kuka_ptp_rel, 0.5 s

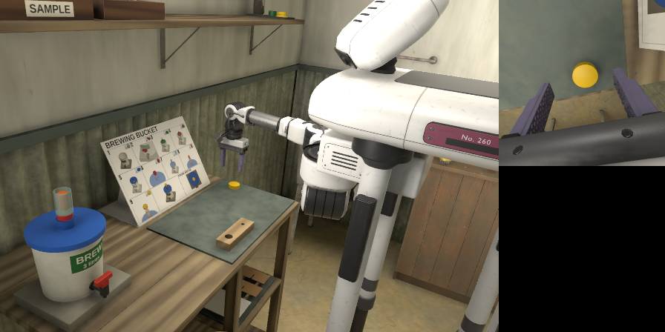R joints 71 92 -89 67 -88 92 -96, 747 -386 112, 0 1 -100, 100 4 0, 70. Torso joints 630. Base. Camera -4 817 722, 45 -80 -39, -85 -51 8

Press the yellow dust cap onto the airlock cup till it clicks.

PTP_REL {A1 -1.36, A2 -2.90, A3 -1.92, A4 -6.10, A5 -1.72, A6 -2.93, A7 -4.77}
